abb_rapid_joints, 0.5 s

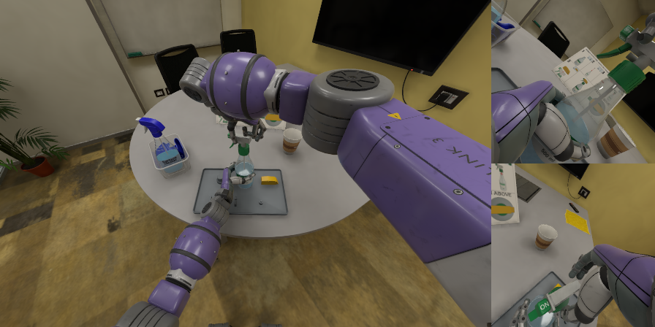R joints 112 -5 -95 55 66 -112 132, 573 3 248, 0 0 -100, 24 -97 0, 53, tips 13 15 124, 23 79 125, 7 86 125, -10 41 62. L joints 28 0 -18 77 -42 2 128, 578 -5 84, 55 -82 -14, -83 -56 0, 61, tips 18 -11 124, 20 -89 127, 3 -85 125, -13 -87 121. Torso joints 456. Base. Head 0 48. Camera 154 0 590, 67 0 -74, 0 -100 0
T_ROB_R: MoveAbsJ [112.5,-5.5,-95.5,54.8,65.9,-111.5,132.0], vmax, fine, tool0;
T_ROB_R: g_MoveTo 52.7;
T_ROB_R: Set_thumb [12.5,15.2,124.0];
T_ROB_R: Set_index [23.1,79.4,125.2];
T_ROB_R: Set_middle [6.7,86.4,124.6];
T_ROB_R: Set_ring [-9.9,41.3,61.6];
T_ROB_L: MoveAbsJ [28.4,-0.4,-17.7,77.3,-42.4,1.8,128.4], vmax, fine, tool0;
T_ROB_L: g_MoveTo 61.2;
T_ROB_L: Set_thumb [18.2,-10.9,124.1];
T_ROB_L: Set_index [19.6,-88.7,126.8];
T_ROB_L: Set_middle [3.5,-85.5,125.2];
T_ROB_L: Set_ring [-13.0,-87.0,121.2];
Set_torso [455.6];
Set_base [0.0,0.0,0.0];
Set_head [0.0,48.0];

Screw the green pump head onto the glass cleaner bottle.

T_ROB_R: MoveAbsJ [114.4,-5.0,-94.1,55.6,66.4,-113.4,131.0], vmax, fine, tool0;
T_ROB_R: g_MoveTo 48.7;
T_ROB_R: Set_thumb [14.5,15.2,124.0];
T_ROB_R: Set_index [23.6,79.3,125.1];
T_ROB_R: Set_middle [6.1,78.7,124.8];
T_ROB_R: Set_ring [-10.5,40.7,65.1];
T_ROB_L: MoveAbsJ [28.4,-0.1,-18.2,77.6,-42.1,1.1,128.7], vmax, fine, tool0;
T_ROB_L: g_MoveTo 46.4;
T_ROB_L: Set_thumb [21.2,-59.9,108.1];
T_ROB_L: Set_index [19.5,-68.6,126.9];
T_ROB_L: Set_middle [4.1,-65.5,121.2];
T_ROB_L: Set_ring [-13.0,-79.0,121.2];
Set_base [-0.1,0.1,0.0];
